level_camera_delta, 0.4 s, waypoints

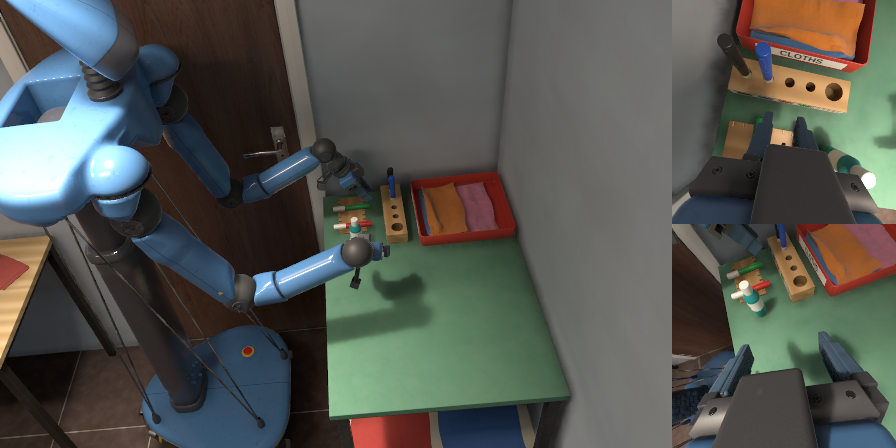R -46 1289 1219, 11 71 70, 99 0 -16, 94. L -44 1326 1503, 52 85 3, 6 0 -100, 32. Base. Camera 2217, -8 69 72, 99 11 0

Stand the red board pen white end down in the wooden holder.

L484515465498503554500 B500500500
